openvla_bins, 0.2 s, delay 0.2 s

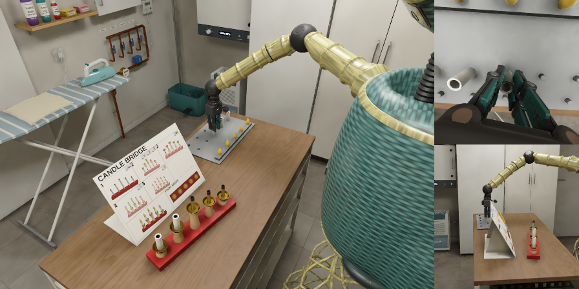R -15 -100 1616, 2 80 60, -69 45 -57, 18. Base. Camera 947, -1 -80 -60

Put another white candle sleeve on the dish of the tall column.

129 121 102 128 128 128 0 128 128 128
